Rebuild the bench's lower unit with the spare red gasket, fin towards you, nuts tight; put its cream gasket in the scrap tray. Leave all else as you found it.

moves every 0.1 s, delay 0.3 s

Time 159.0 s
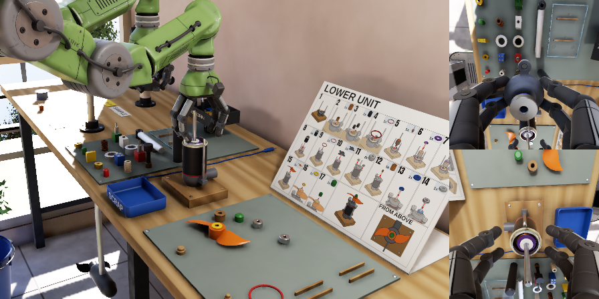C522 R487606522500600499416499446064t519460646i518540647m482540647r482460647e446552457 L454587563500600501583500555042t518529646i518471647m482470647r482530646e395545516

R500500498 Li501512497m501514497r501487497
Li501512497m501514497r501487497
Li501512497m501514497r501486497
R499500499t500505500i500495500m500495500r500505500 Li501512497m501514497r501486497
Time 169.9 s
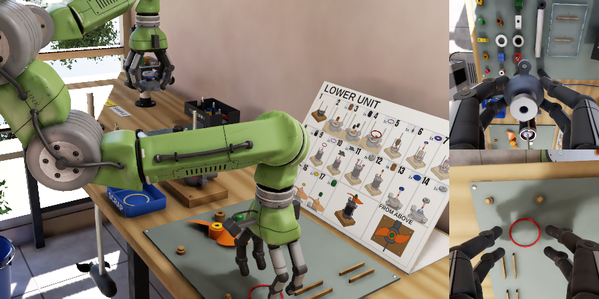C522 R523634423500600500445500584056t519464646i518536647m482536647r482464647e447571412 L454587563500600501583500555042t518529646i518471647m482470647r482530646e395545516

R499506499t500501500r500502500 Li501513497m501514497r501487497
Ri500500501m500501501r500499501 Li501513497m501514497r501487497
Li501513497m501514497r501487497
Li501513497m501514497r501487497
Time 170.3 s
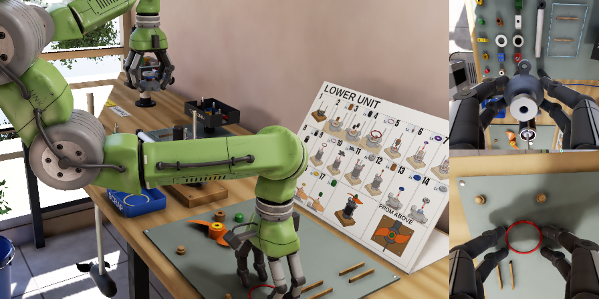C522 R523639423500600500445500584050t519467646i518532646m482532646r482468646e447571412 L454587563500600501583500555042t518529646i518471647m482470647r482530646e395545516

Rt500502500i500497500m500497500r500503500 Li501513497m501514497r501487497
R499500500t500505500i500495500m500495500r500505500 Li501513497m501514497r501487497
R499501499i500495500m500495500r500505500 Li501513497m501514497r501487497
Rt500505500i500495500m500495500r500505500 Li501513497m501514497r501487497
Rt500504500i500495500m500494500r500505500 Li501513497m501514497r501487497
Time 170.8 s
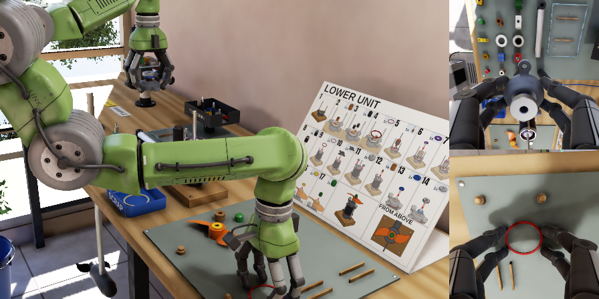C522 R523639423500600500445500584047t519468646i518531647m482532647r482468647e447571412 L454587563500600501583500555042t518529646i518471647m482470647r482530646e395545516

Rt500504500i500495500m500494500r500505500 Li501513497m501514497r501487497
Rt500504500i500495500m500494500r500505500 Li501513497m501514497r501487497
Rt500505500i500494500m500494500r500506500 Li501513497m501514497r501487497
Rt500505500i500497499m500498499r500501499 Li501513497m501514497r501487497
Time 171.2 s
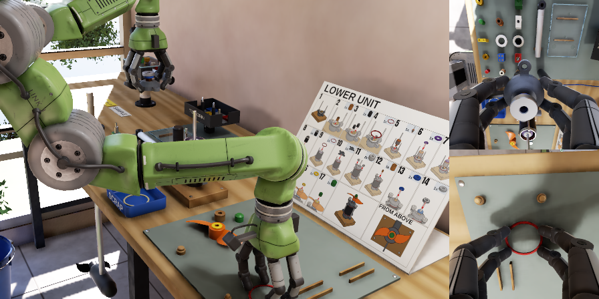C522 R523638423500600501446500584037t519474646i518527647m482526647r482473647e447571412 L454587563500600501583500555042t518529646i518471647m482470647r482530646e395545516

Rt500501500i500496499m500496499r500504499 Li501513497m501514497r501487497
Rt500505498i500491497m500490497r500509497 Li501513497m501514497r501487497
Rt500507497i500487496m500487496r500513496 Li501513497m501514497r501487497
Li501513497m501514497r501487497
R498498500r500513497 Li501513497m501514497r501487497
R498493500 Li501513497m501514497r501487497
R499487500 Li501513497m501514497r501487497
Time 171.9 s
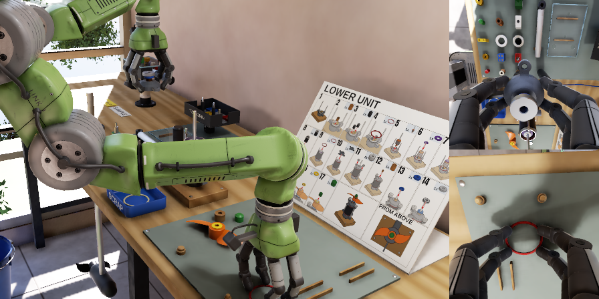C522 R523639423500600500446500584035t519475646i518527647m482526647r482473647e447571412 L454587563500600501583500555042t518529646i518471647m482470647r482530646e395545516

R500484500 Li501513497m501514497r501487497
R499489499 Li501513497m501514497r501487497
Li501513497m501514497r501487497
Li501513497m501514497r501487497
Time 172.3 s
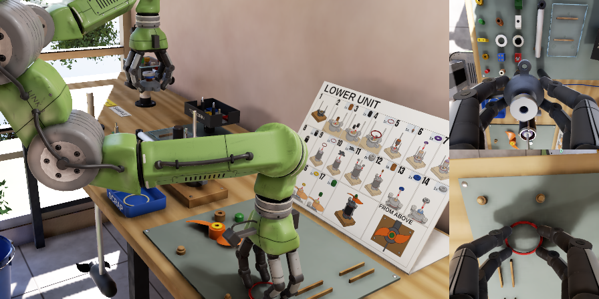C522 R523635423500600500445500584035t519475646i518526647m482526647r482473647e446571412 L454587563500600501583500555042t518529646i518471647m482470647r482530646e395545516

Li501513497m501514497r501487497
R498498502500499500500 Li501513497m501514497r501487497
R494492514500497500500 Li501513497m501514497r501487497
R490485527500493500500 Li501513497m501514497r501487497
R485477540500488500500 Li501513497m501514497r501487497
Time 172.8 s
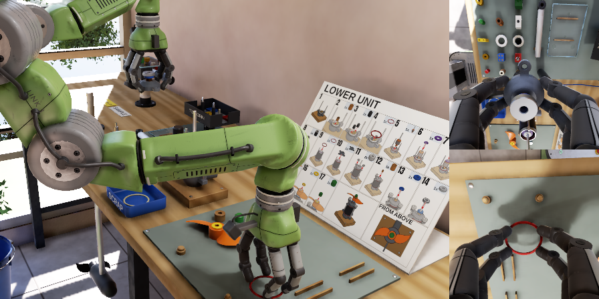C522 R523633423500600500445500584035t519475646i518526647m482526647r482473647e447571412 L454587563500600501583500555042t518529646i518471647m482470647r482530646e395545516

R482473548500483500500 Li501513497m501514497r501487497
R481472552500480500500 Li501513497m501514497r501487497
R481471552500477500500 Li501513497m501514497r501487497
R481471552500475501500 Li501513497m501514497r501487497
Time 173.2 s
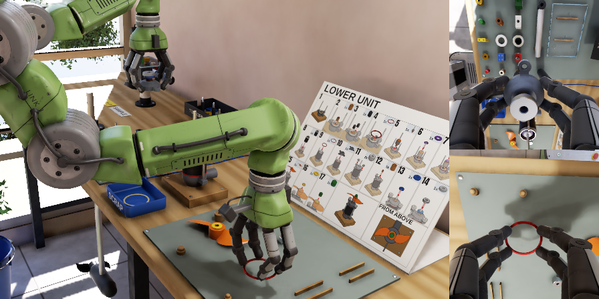C522 R519627435500600500435500576035t519475646i518526647m482526647r482473647e444571416 L454587562500600501583500555042t518529646i518471647m482470647r482530646e395545516

R481472552501473501500 Li501513497m501514497r501487497
R481472552501472501500e506493522 Li501513497m501514497r501487497
R481471551500471501500e507492525 Li501513497m501514497r501487498
R481471551500471500500e508489527 Li501513497m501514497r501487497
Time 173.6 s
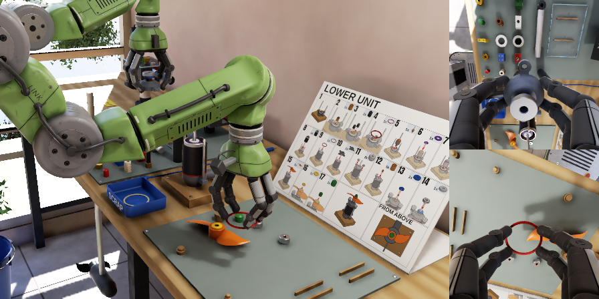C522 R510614460500600500411500546035t519475646i518526647m482526647r482473647e444569423 L454587563500600501583500555042t518529646i518471647m482470647r482530646e395545516

R482471552501472500500 Li501513497m501514497r501487497
R481471551501472501500 Li501513497m501514497r501487497
R481471551501472501500 Li501513497m501514497r501487497
R481471551501474500500 Li501513497m501514497r501487497
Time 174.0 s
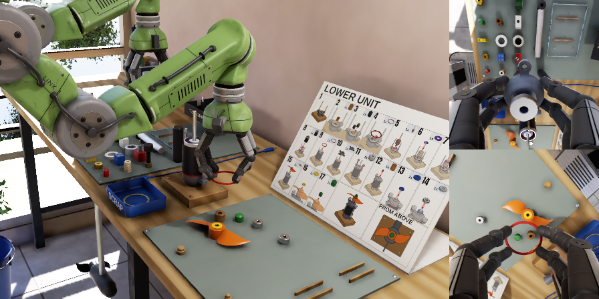C522 R502602481501600500400501506035t519475646i518526647m482526647r482473647e446565434 L454587563500600501583500555042t518529646i518471647m482470647r482530647e395545516

R481471550500475500500 Li501513497m501514497r501487497
R480472551500478500500 Li501513497m501514497r501487497
R481476550501480500500 Li501513497m501514497r501487497
R484496542501484500500 Li501513497m501514497r501487497
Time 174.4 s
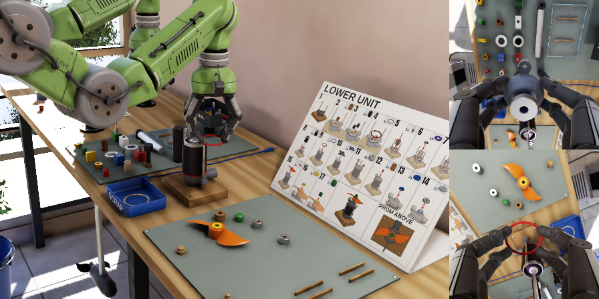C522 R495592500500600500404500473035t519475646i518526647m482526647r482473647e448555447 L454587563500600501583500555042t518529646i518471647m482470647r482530647e395545516

R488519531501489500500 Li501513497m501514497r501487497
R493539516501495500500 Li501513497m501514497r501487497
R497546504 Li501513497m501514497r501487497
R500538497 Li501513497m501514497r501487497
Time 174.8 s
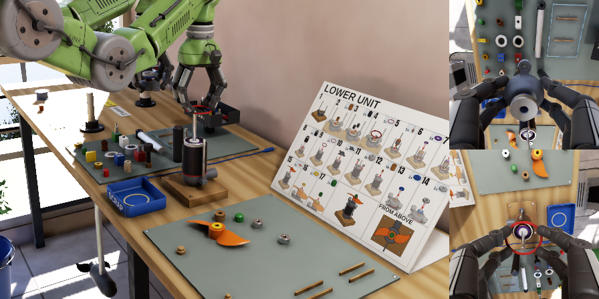C522 R487589521500600499415499447035t519475646i518526647m482526647r482473647e448549459 L454587563500600501583500555042t518529646i518471647m482470647r482530647e395545516

R500524496 Li501513497m501514497r501487497
R500511497 Li501513497m501514497r501487497
R499504497501500500500 Li501513497m501514497r501487497
R500500498 Li501513497m501514497r501487497
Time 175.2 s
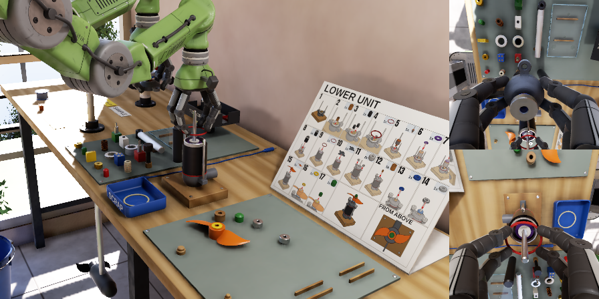C522 R486603523500600499416499446035t519475646i518526647m482526647r482473647e446553458 L454587563500600501583500555042t518529646i518471647m482470647r482530647e395545516

Li501513497m501514497r501487497
Li501513497m501514497r501487497
R500500498 Li501513497m501514497r501487497
R500501497 Li501513497m501514497r502487497
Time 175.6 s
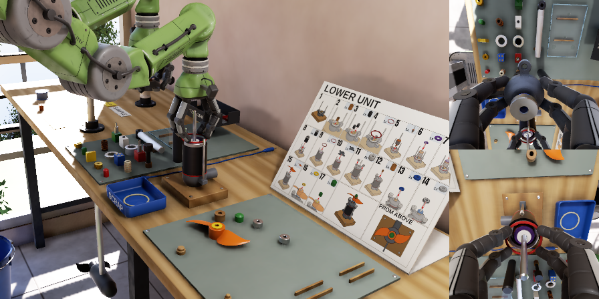C522 R486605523500600500416500446035t519475646i518526647m482526647r482473647e446553457 L454587563500600501583500555042t518529646i518471647m482470647r482530647e395545516

R500502497 Li501513497m501514497r502487497
R500503498 Li501513497m501514497r502487497
R500504499 Li502513497m501514497r502487497
R499504499 Li502513497m502514497r502487497
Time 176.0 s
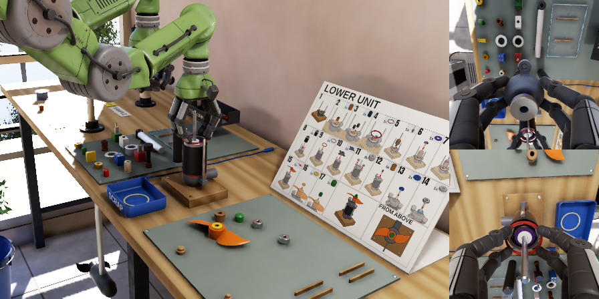C522 R486606522500600500416500446035t519475646i518526647m482526647r482473647e446554457 L454587563500600501583500555042t518529646i518471647m482470647r482530647e395545516

Li502513497m502514497r502487497
R499501498 Li502513497m502514497r502487497
Li502513497m502514497r502487497
Li502513497m502514497r502487497
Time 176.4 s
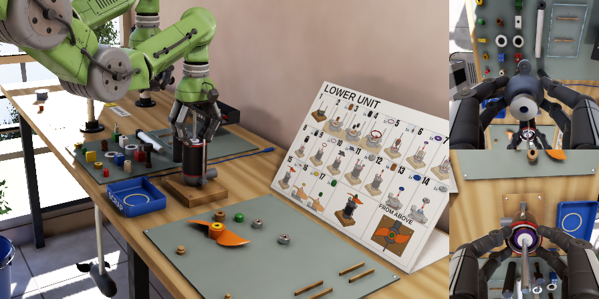C522 R486607523500600500416500446035t519475646i518526647m482526647r482473647e446554457 L454587563500600501583500555042t518529646i518471647m482470647r482530647e395545516

Ri500488497m500488497 Li502513497m502514497r502487497
Rt499502499i500494498m500494498r500507497 Li502513497m502514497r502487497
Rt499492500i500505499m500505499r500496499 Li502513497m502514497r502487497
Rt499486501i500512500m500513500r500488500 Li502513497m502514497r502487497
Rt500485501i500514500m500515500r500487500 Li502513497m502514497r502487497
Rt500492500i500510500m500510500r500491500 Li502513497m502514497r502487497
